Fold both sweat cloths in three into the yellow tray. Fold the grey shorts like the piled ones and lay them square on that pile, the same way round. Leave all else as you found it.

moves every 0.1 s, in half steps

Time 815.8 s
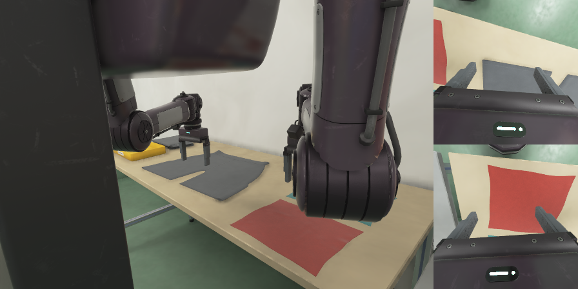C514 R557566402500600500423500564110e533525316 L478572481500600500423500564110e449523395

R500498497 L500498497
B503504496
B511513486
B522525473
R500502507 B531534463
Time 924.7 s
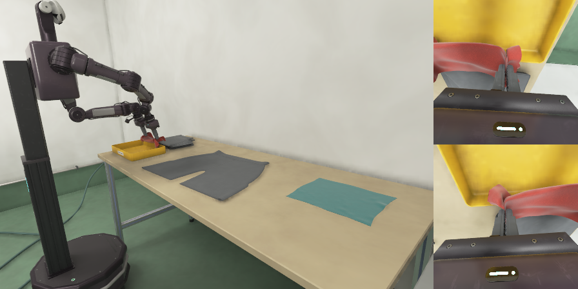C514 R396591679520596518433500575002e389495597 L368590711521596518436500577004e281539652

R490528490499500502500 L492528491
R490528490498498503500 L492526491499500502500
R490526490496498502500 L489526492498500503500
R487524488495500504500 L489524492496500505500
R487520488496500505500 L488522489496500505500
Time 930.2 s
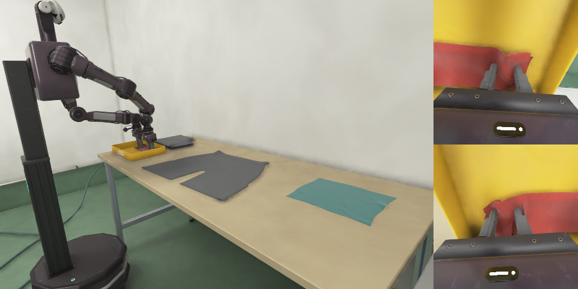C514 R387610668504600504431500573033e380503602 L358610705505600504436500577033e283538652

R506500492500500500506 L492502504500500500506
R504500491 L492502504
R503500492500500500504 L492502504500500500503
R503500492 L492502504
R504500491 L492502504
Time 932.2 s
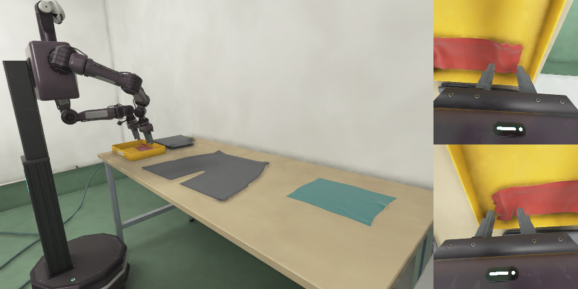C514 R387594666515598513434500575043e392497589 L354594705515598512436500577042e271541649

R498496499
hold
hold
R504496495500492500500 L504494498502506501500
R509492492500486500500 L508492496502512501500
R513490489497484500500 L512490494502516501500
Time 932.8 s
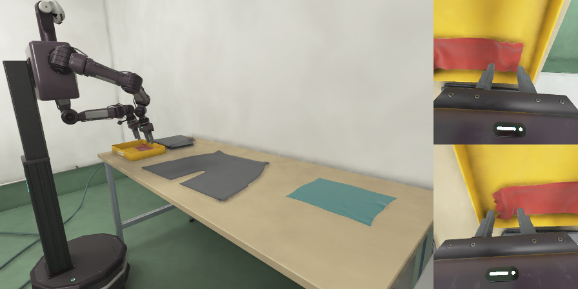C514 R388593665514598514430500572043e393496588 L355593705515598512440499580042e271541649

R515490489496482499497 L513490492500518503500
R515490489496478499500 L513490492500520503500
R515488489498476499500 L513488492500520503497
R519488487498476499500 L517486490500522503500
R521488485496474499500 L517486490502524504500
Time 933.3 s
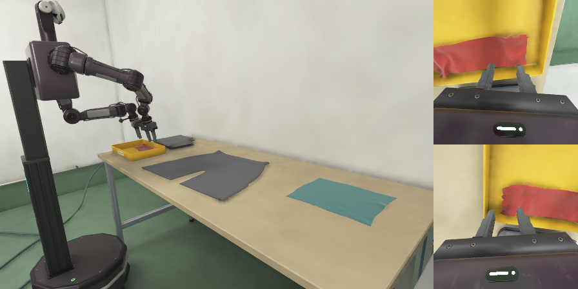C514 R393590662512598513417503555040e396493585 L360590703515598510456497590042e274540651

R522486487496474499500 L517488490502526504500
R523486485496472499500e510478497 L517488490500528503500
R521488485496470499500e510476497 L520486490500528503500
R522486487496470499500 L520486490502528504500
R523486485496470499497 L519486491502528504500
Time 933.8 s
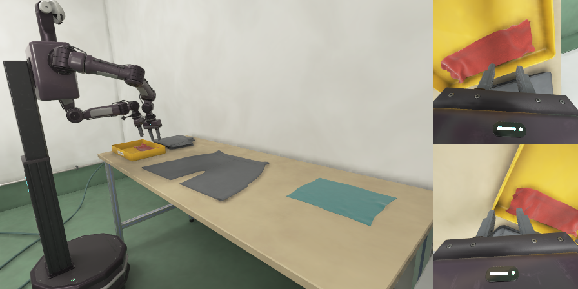C514 R400587659509599512405505530040e399487583 L365587700513599508481495598039e278539654

R525488483496470499500 L520488490500528503497
R526488485496470499500 L520488490500530503500
R526488485496468499496 L520488490502530504500
R525488483497468498500 L520490490501530506500
R523490485497468498500 L520490490501530506500
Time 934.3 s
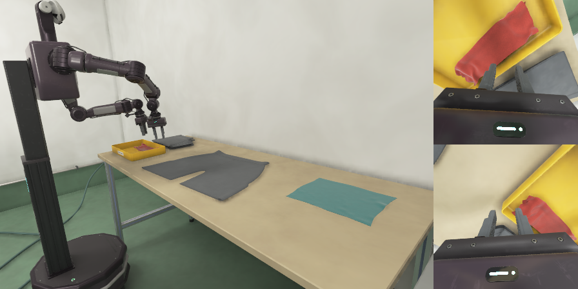C514 R407584654507599511400507500036e401482580 L371585698511599506510493599036e283537656

R523490485496468499500 L520490490500530503500
R525490483494470498500 L520490490500530503500
R525492483494470498497 L519492491502530504497
R523492485496470499500 L519492491502528504500
R522494487496470499500e499484504 L517494490500526503500
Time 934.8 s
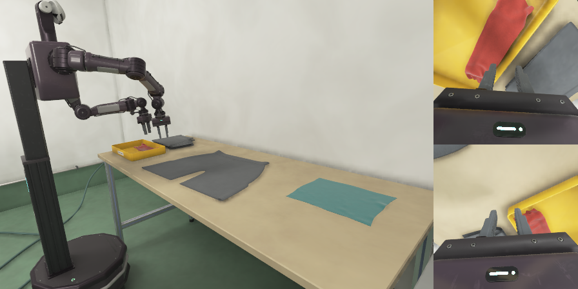C514 R414582651505600508404507473033e402479579 L377583695508600504535493593036e289535657

R522494487496472499500e498486509 L517494490500526503496
R521492485496474499500e498488509 L516494492500526503500
R518494486496474499500 L515492493500526503500
R518494489497474498500 L513494492502524504500
R518496489497476498500 L513496492502522504500
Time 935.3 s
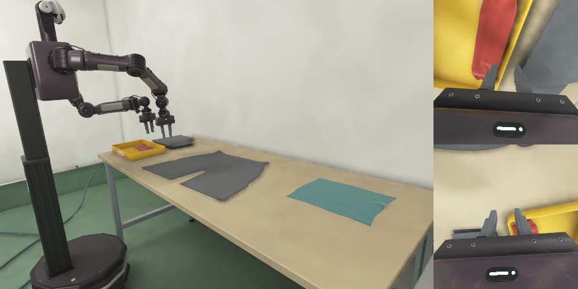C514 R421581647504600505416506447033e402475580 L382581693505600503559494580032e294532659

R515496489498480499500 L512496494500520503500
R513496489497482500497 L512496494500518500500
R514494491497482498500 L509496494500516500500
R510496493498484499500 L507496498502514501500
L501496498
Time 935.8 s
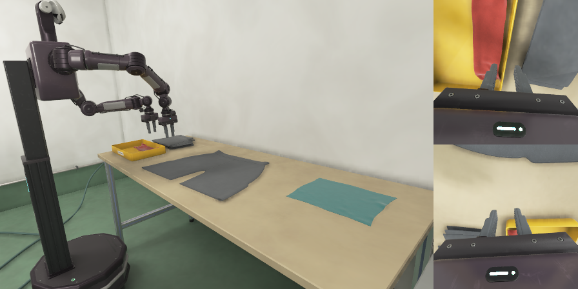C514 R425581644504600504427505432030e403473580 L386581691504600503572495569032e298530660

L498498499
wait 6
R496498499
hold
hold
hold
B500499500
B501497500
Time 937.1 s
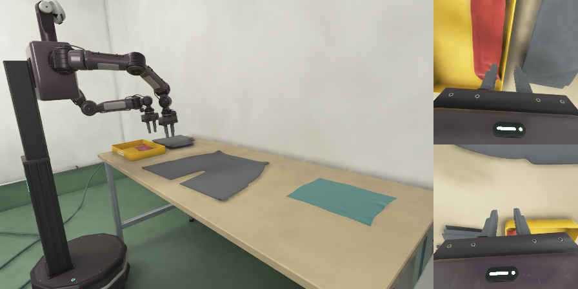C514 R425581644504600503427505432030e403473580 L386581691504600504573495569032e298530660

B502493500
R498498499 B503489499
B503486499
B504482499
B506478499
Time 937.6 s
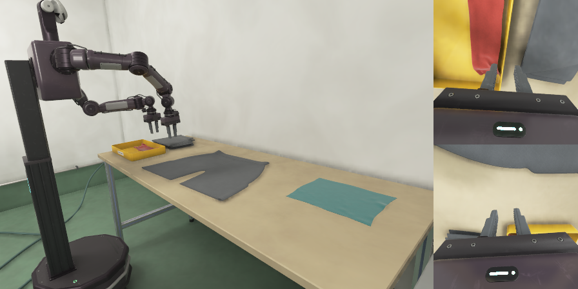C514 R430581640504600503427505432030e408473576 L392581687504600503573495568032e303530656

B507475499
B507472499
B507469499
B508466499
B510463499
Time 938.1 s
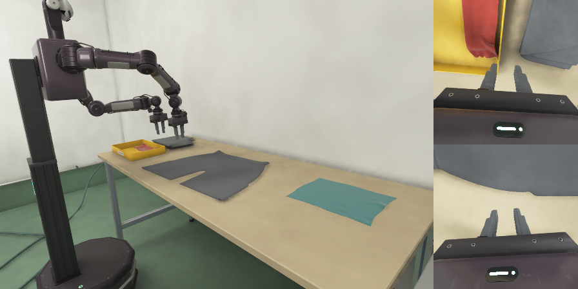C514 R444581630504600503427505432030e421473565 L405581677504600504573495568032e317530646

B511460498
B511457498
B511454498
B512452498
B513449498
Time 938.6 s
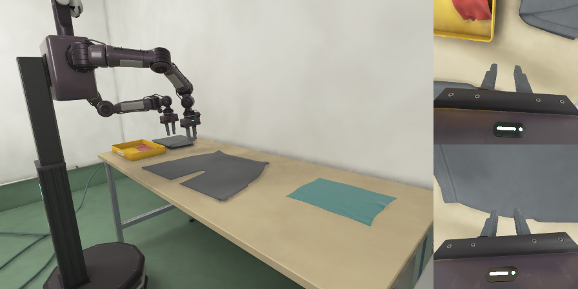C514 R462581615504600503426505433030e441473549 L424581663504600503573495568032e337530631

B513447498
B514445498
B514443498
B515441498
B515440498
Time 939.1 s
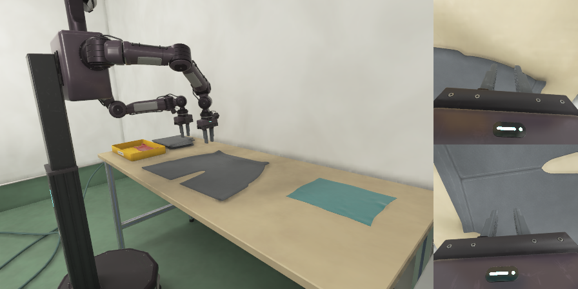C514 R490581593504600503426505433030e466473529 L452581641504600503574495567032e363530611

B515439497
B516437497
B516436498
B516435498
B516435497
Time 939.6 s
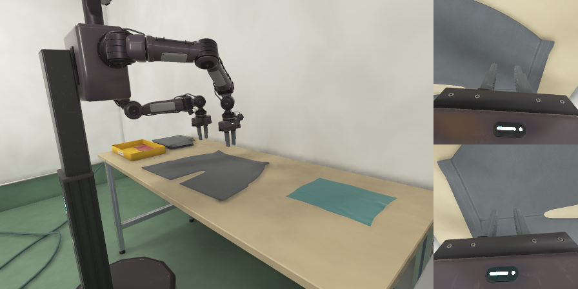C514 R516581572504600503425505434030e494473506 L478581620504600503575495566032e392530589

B517435497
B517434498
B517434498
B516434497
B516435497
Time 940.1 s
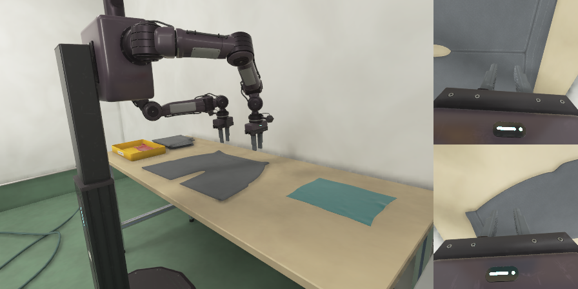C514 R546581547504600503424505435030e524473481 L509581595504600503575495566032e422530565

B516435498
B516436498
B516437497
B516439497
B515440498
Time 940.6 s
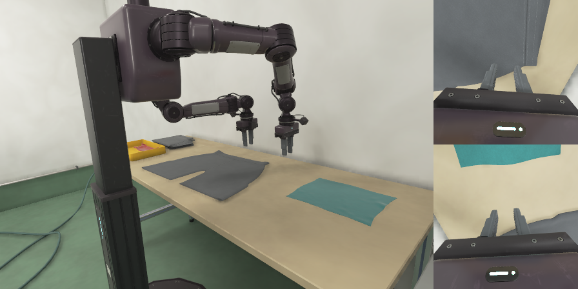C514 R578581520504600503424505436030e552473457 L541581569504600503576495565032e451530542

B515441498
B514443498
B514445498
B513447498
B513449498
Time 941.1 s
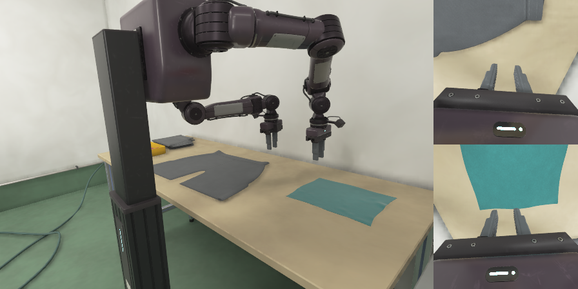C514 R603581498504600503423505436030e576473435 L566581547504600503576495564032e476530521

B512451498
B511454498
B511457498
B510460498
B510462499
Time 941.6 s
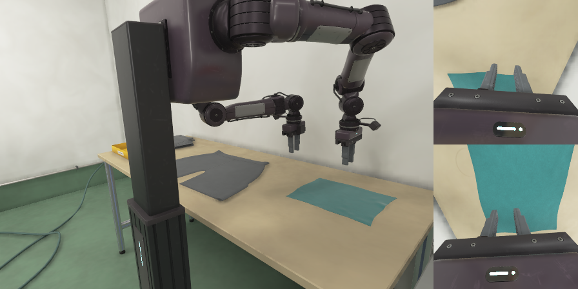C514 R623581480504600503423505437030e596473418 L587581530504600503577495564032e496530504

B509466499
B508469499
B507472499
B506475499
B505479499
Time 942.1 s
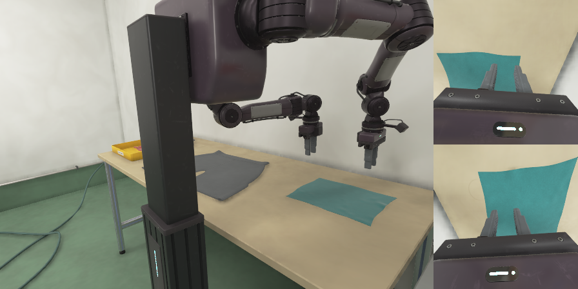C514 R636581469504600503422505437030e609473406 L600581518504600503577495563032e510530493

B504482499
B504485499
B503489500
B502493500
hold
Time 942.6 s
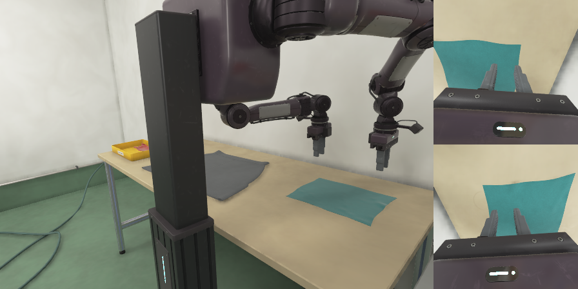C514 R642581464504600503422505437030e615473401 L606581513504600503577495563032e516530488

hold
hold
hold
hold
hold
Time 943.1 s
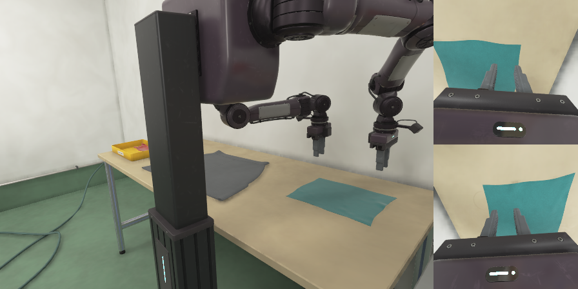C514 R642580464504600503422505437030e615473401 L606581513504600503577495563032e516530488

hold
hold
hold
L496500499
R497508500e497514508 L497508500e506506502
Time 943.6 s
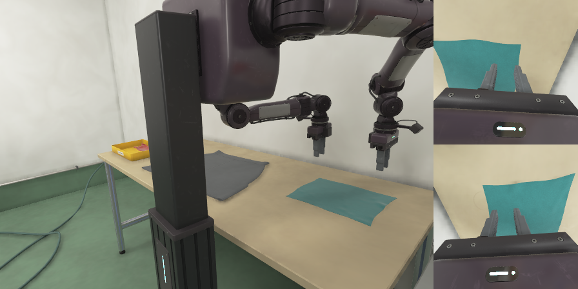C514 R642581463504600503422505437030e615473401 L606581513504600503577495563032e516530488

R498524499e497530508 L497524500e508520503
R497538498e497542508 L497538500e506532505
R497548500e497548510 L497548500e506536505
R497546500e497550510 L497546500e505538504
R498540499e497546508 L497542500e506538502
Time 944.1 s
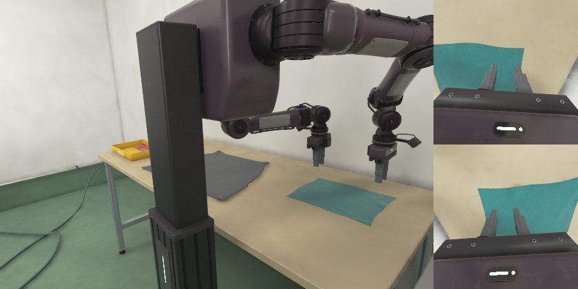C514 R642593464504600503422505437030e614484402 L606593513504600503577495563032e516539488

R498538499e497544508 L496540499e506536502
R496538499e497544508 L497538498e506536502
R496536499e497544508 L497538500e508536503
R498530499e499540504 L497532500e508536503
R498518499e499528504 L497518500e506528502
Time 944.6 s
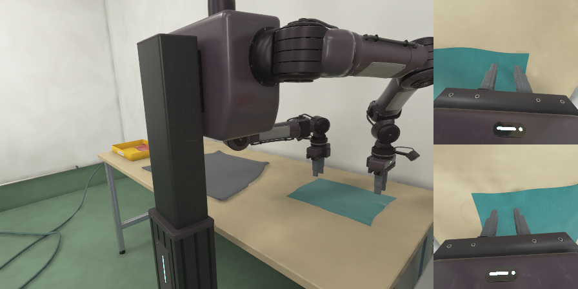C514 R642603463504600503422505437030e614495401 L606603513504600503577495563032e516551488

hold
hold
R496498499
hold
hold
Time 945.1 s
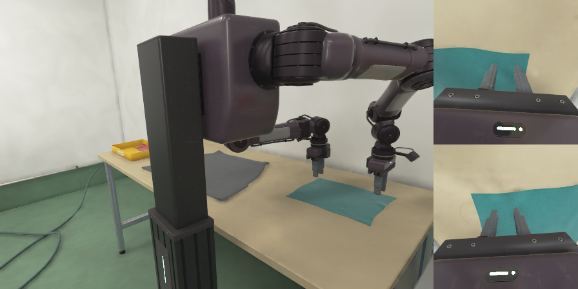C514 R642603463504600503422505437030e615496401 L606603513504600503577495563032e516552488

R503502502 L500502503
R509504504 L502504507499500502500
R512508507499500502500 L504506508
R516508509 L506508509499500502500
R518508509499498502500 L506510509
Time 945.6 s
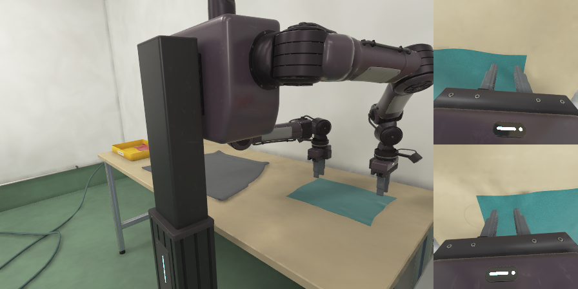C514 R646605465503600503422504437030e613498405 L608605515503600502577496563032e518551489

R518510509499498502500 L507508510497500500500
R518510509499500502500 L507508510496498502500
R521510508497500500500 L507508510
R520510507496498502500 L507510510499500502500
R515510506 L506508509
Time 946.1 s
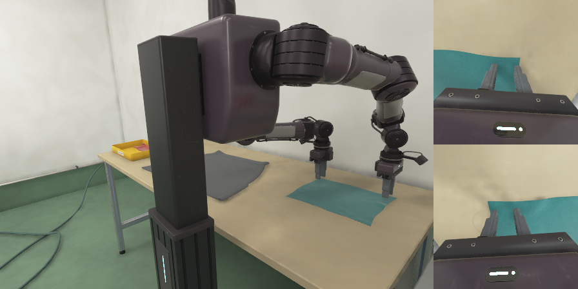C514 R652609468500600500423500436030e608503416 L611608518501600500577499564032e523547491

R512506507 L504506508499500502500
R509504504500500500500 L502506507
R503502502 L500506503
R496504499 L497506500
R495506496 L496506499
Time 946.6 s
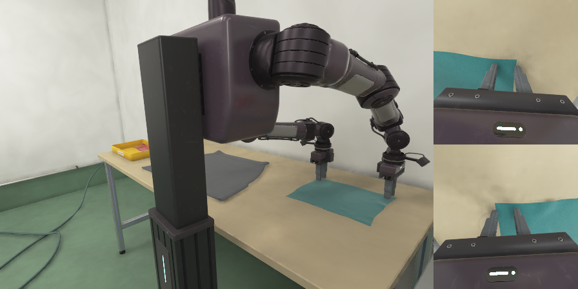C514 R655611469500600500423500436030e603508423 L612611519500600500577500564032e525544493

R494508495 L496508499
R494508495 L497508500
R495506494 L497506500
L496506499500500500497
hold
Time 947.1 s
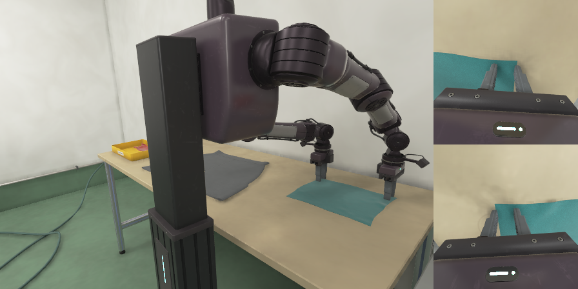C514 R655612469500600500423500436030e601510425 L612611519501600500577500564032e526544493

hold
R493506492500500500495 L496506499499500502492
hold
hold
hold
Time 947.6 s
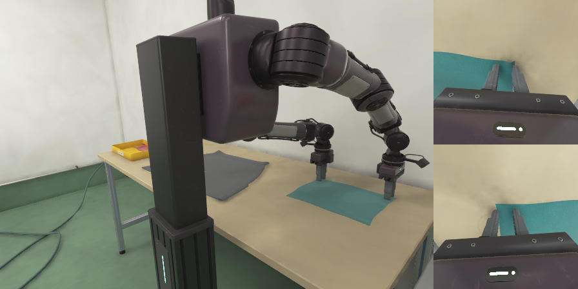C514 R655612469500600500423500436026e601510425 L612611519500600500577500564024e526544493

hold
hold
R495506494500500500495 L494506498500500500497
R493506492 L494506495500500500497
R492506491500500500494 L494506495500500500490
R490506490 L492506494499500502490
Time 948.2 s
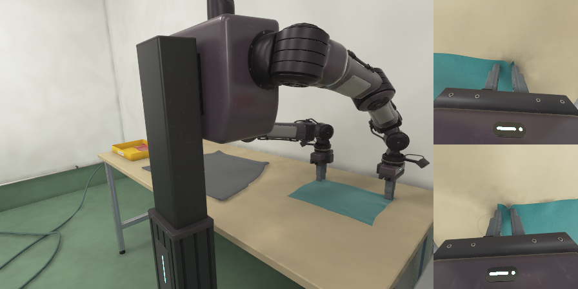C514 R654612469500600500423500436016e602509424 L612611519501600500577499564017e525544493

R489506492500500500495 L491506496500500503495
R490506490 L491506496
R490506490500500500495 L489506495500498500496
R488506489 L489506495
R488506489 L491506496499500502495
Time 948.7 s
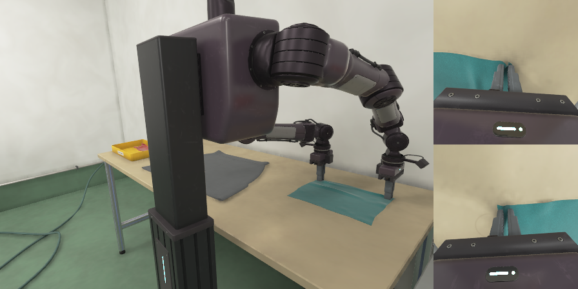C514 R654612468500600501423501436008e605508420 L611611518501600500577499564008e524546492

R488506489 L491506496
R488506489 L489506495
R488506489 L489506495
L491506496
hold
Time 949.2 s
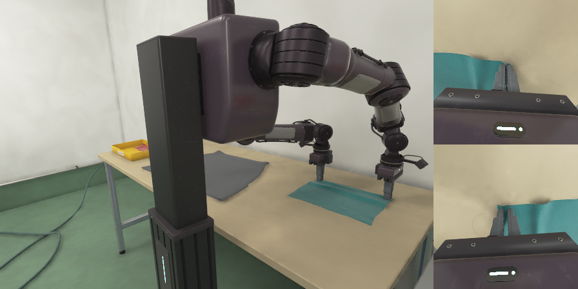C514 R652612468500600501423501436007e606506418 L610611517500600500577500564002e523547492

hold
L493506500
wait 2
R493498492501500498500 L494498498501500498500
R492490491502500497500 L492490497505500496500
R492482491504500495495 L492484497506500495500
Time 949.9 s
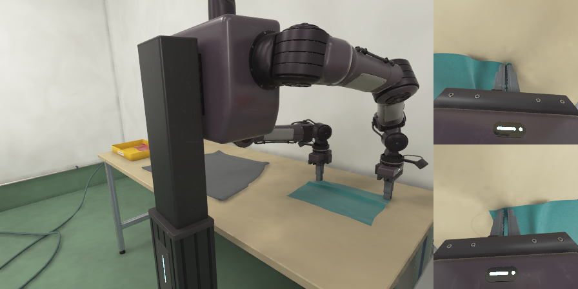C514 R652611467502600502423503436006e609505414 L609610517502600502577497564002e521548491

R490478493506500492500 L492480494506500492500
R490478493507500490500 L489480495506500492500
R489480492506500492500 L489480495506500492500
R490478493509500492500 L490480493507500490500
R490482493508500493500 L490484493508500493500
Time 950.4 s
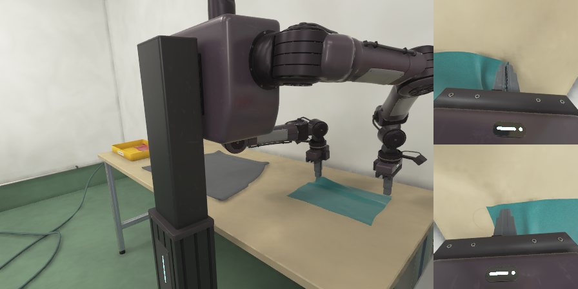C514 R650606465509599508424512436000e614499401 L607606515510599508576488564002e514553490

R491488496504500495500 L494490495505500496500
R496496499501500498500
L497500500
R497500500 L497500500
hold
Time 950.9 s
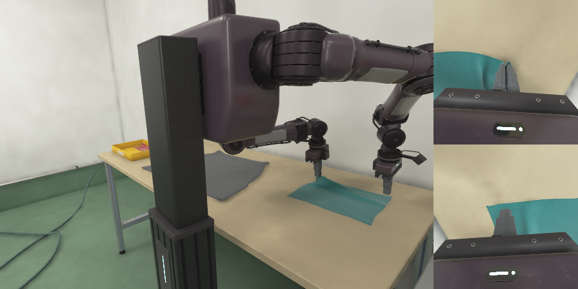C514 R649605465511599510424515437000e615498398 L607605515511599510576485563002e512554490

R497498500500500500515
R499500502499498502500
R501504506496496502520 L497498500
R503508510495494504500
R502508511494494505517
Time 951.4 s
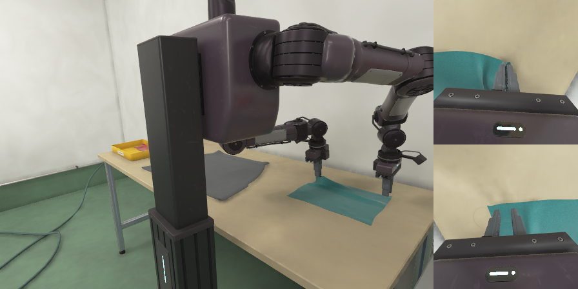C514 R650606466508599507426511434026e614499403 L607604515511599510576485563002e512554490

R503510510492494507500
R503510510492492507505
R503510510494492505500
R505506511495492506503
R501506508495494506500
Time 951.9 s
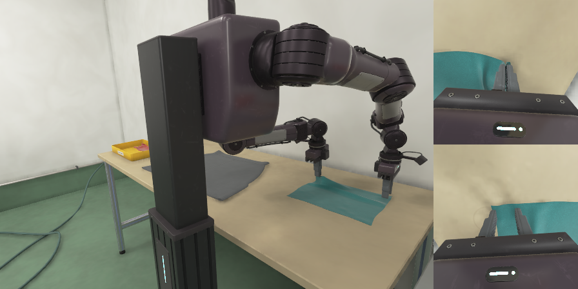C514 R652609469501600501430502428034e608504416 L607604515511599510576485563002e512554490

R500504507496496502500
R498502503
R496504499
R496506495500500500500
R495506496
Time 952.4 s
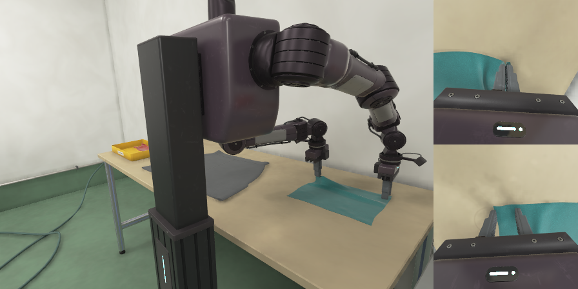C514 R653611471500600500431500427034e603508423 L607604515511599510576485563002e512554490

R495504496
R494504495
hold
hold
hold
R494504495500500500494
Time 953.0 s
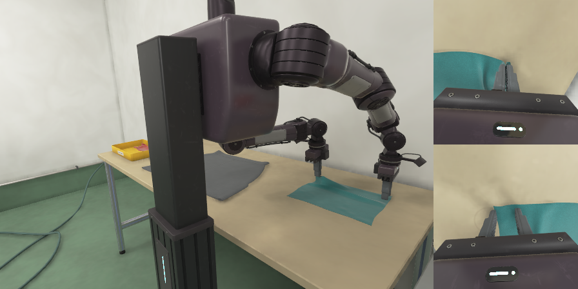C514 R653612471500600500431500427034e602509424 L607604515511599510576485563002e512554490

hold
hold
hold
hold
hold
R494504495500500500496
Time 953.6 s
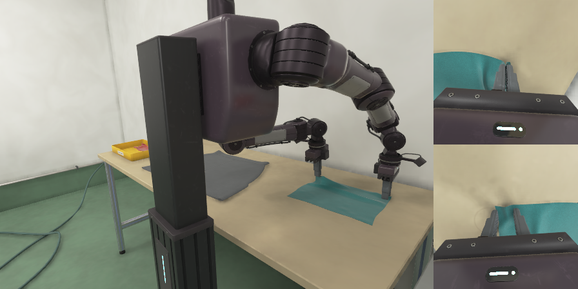C514 R653612471500600500431500427029e601509425 L607604515511599510576485563002e512554490

hold
hold
R494504495500500500495
hold
hold
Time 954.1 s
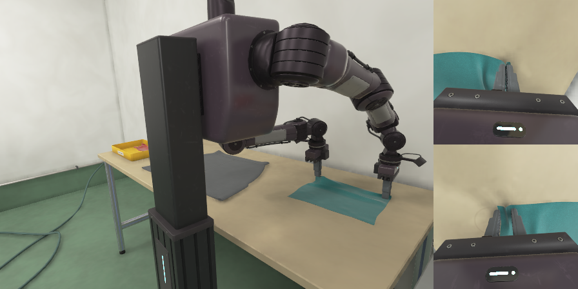C514 R653612471500600500431500427020e601509425 L607604515511599510576485563002e512554490

hold
R492504494500500500496
hold
hold
hold
R492504494500500500495
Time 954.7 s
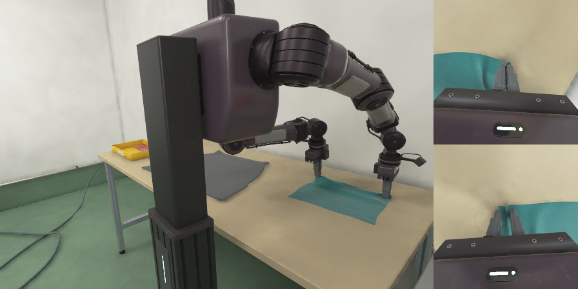C514 R653612471500600500431500427016e601509425 L607604515511599510576485563002e512554490

hold
hold
hold
R494504495500500500497
hold
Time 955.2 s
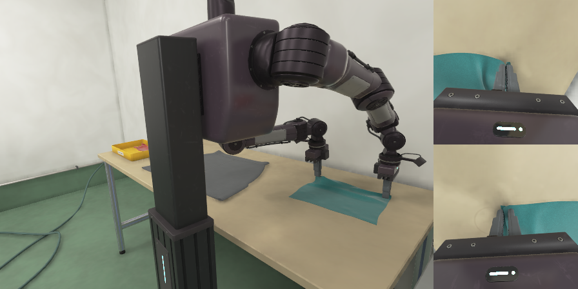C514 R653612471500600500431500427008e601509425 L607604515511599510576485563002e512554490

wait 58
R494502495
hold
R494500495
R494498495
R495496496502500501495
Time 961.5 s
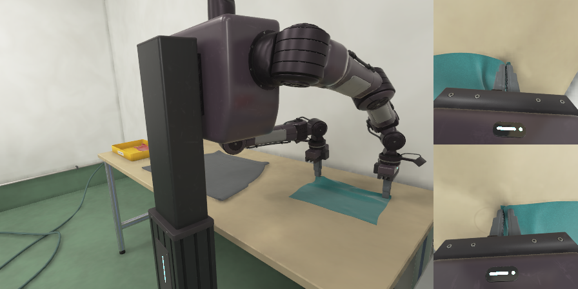C514 R653612471500600500432500427008e602509425 L607604515511599510576485563002e512554490

hold
hold
R494496495
hold
R493496492
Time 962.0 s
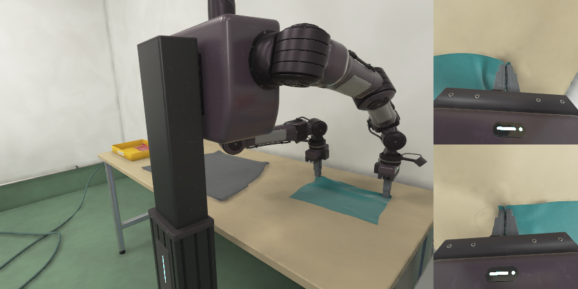C514 R653612471500600500432500427003e602509424 L607604515511599510576485563002e512554490

R490496490501502498500
R488490489504504495500
R488486489505504494500
R488482489505504494500
R487482488505504494500
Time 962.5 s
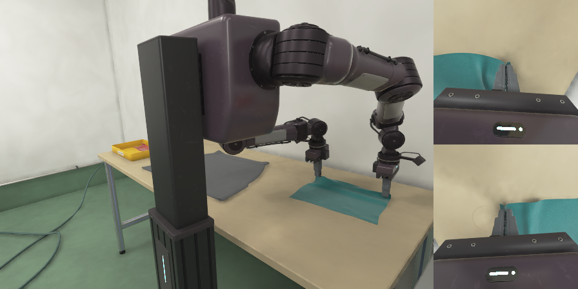C514 R651609469505600504429506430003e609504413 L607604515511599510576485563002e512554490

R488482489508504493500
R485484489506504495500
R487484491506504495500e512500464
R490486493505502494500
R492490491504502495500
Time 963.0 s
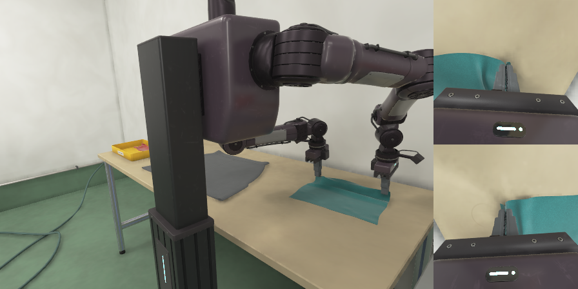C514 R648605466511599509428514432003e614501400 L607604515511599510576485563002e512555490

R494492495
hold
R497498500
hold
hold
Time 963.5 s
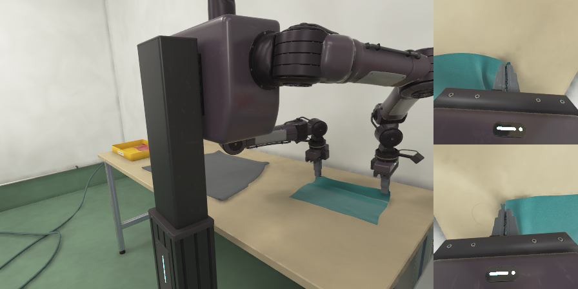C514 R648605466511599509427515433003e615500399 L607604515511599510576485563002e512554490

hold
hold
hold
R498490499502500497500 L496492499502500497500
R498484496505500494500 L494484495504498495500
R496480495506500495500 L492478494505498494500
